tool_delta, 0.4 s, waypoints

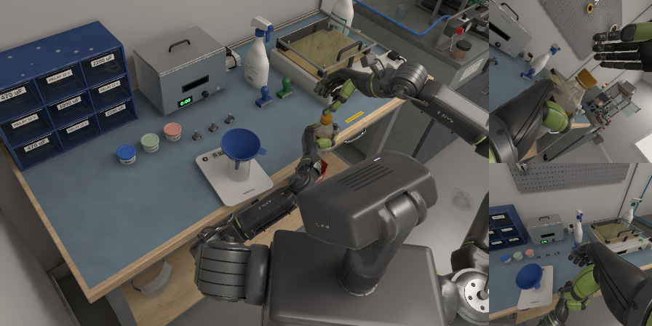R 235 681 804, -63 78 -5, -11 -2 99, 62, tips 14 8 125, 22 85 125, 4 85 125, -12 84 122, -28 87 109. L 299 813 840, 83 -2 56, 56 13 -82, 0, tips 20 -40 118, 20 -50 121, 5 -40 118, -11 -46 119, -27 -61 109. Camera 1004, 4 76 65, 100 -5 0

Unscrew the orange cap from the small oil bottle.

R513497501499535501498t501501500i500500500m500500500r500500500l500500500 L500499500500500500500t503464478i499519490m500500500r500500500l501502500
